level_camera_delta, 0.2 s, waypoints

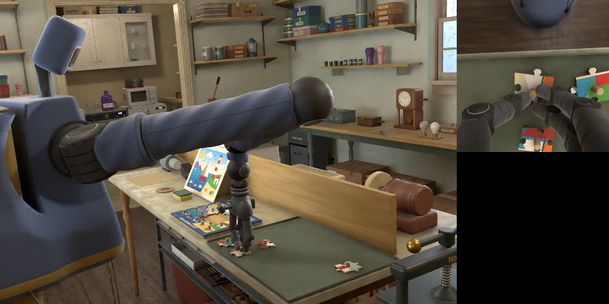R 3 622 1492, -1 100 1, -38 -1 92, 3, tips 0 -14 177, 15 13 179, -15 9 178. Base. Camera 656, -2 20 98, 100 8 0

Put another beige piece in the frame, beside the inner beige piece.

R500499500500500500497t500505497i500495497m500499499 B500500500
